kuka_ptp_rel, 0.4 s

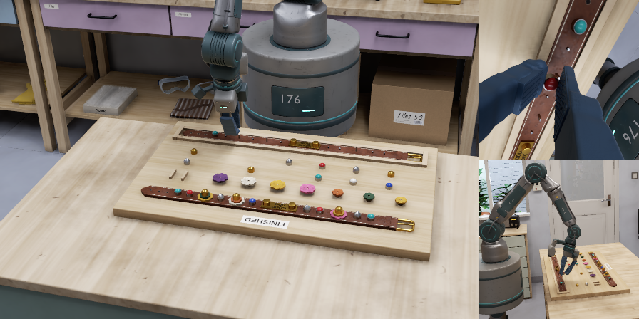R joints 20 37 120 -7 41 -100, 386 -152 76, -32 2 -95, -95 6 32, 14. Torso joints 264. Camera 1890 63 888, -85 -11 -51, -11 99 -3

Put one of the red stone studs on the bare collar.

PTP_REL {A1 2.77, A2 0.67, A3 0.76, A4 0.60, A5 -1.12, A6 1.32}
GRIP(12.7)
